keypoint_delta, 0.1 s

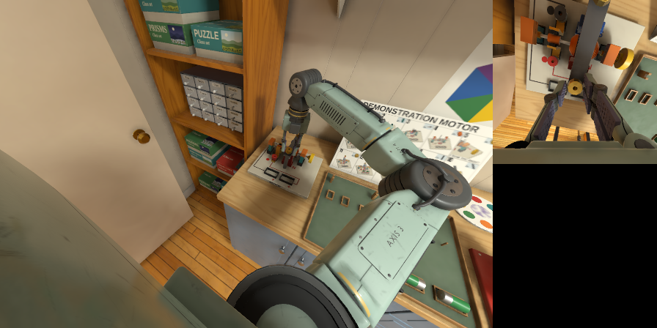R 171 426 499, 0 100 0, 96 0 -28, 30. Base. Camera 562, 0 72 69, 100 0 0

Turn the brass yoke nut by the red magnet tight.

R500501500511500490488500509 B500500500
